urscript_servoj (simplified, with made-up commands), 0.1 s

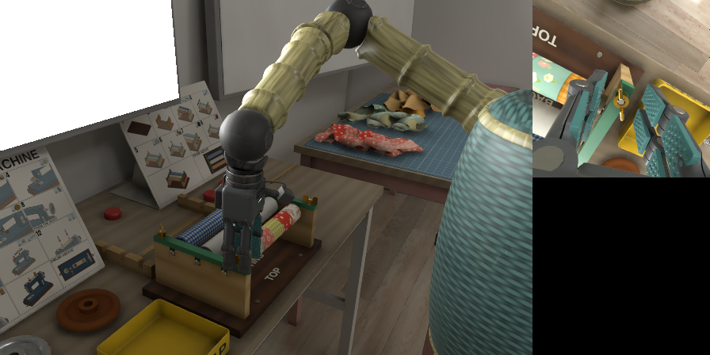R joints 116 2 78 111 -69 -71 -97, 478 254 897, 0 0 -100, -33 95 0, 42. Torso joints 501. Base. Camera 19 851 1394, 52 -75 -41, -81 -58 4
servoj([2.0169, 0.0343, 1.3606, 1.9314, -1.2055, -1.2464, -1.6844])
rq_move(159)
set_torso([0.501])
set_base([0.000, 0.000, 0.0000])

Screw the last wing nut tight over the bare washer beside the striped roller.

servoj([2.0328, 0.0304, 1.3469, 1.9315, -1.1928, -1.2298, -1.5884])
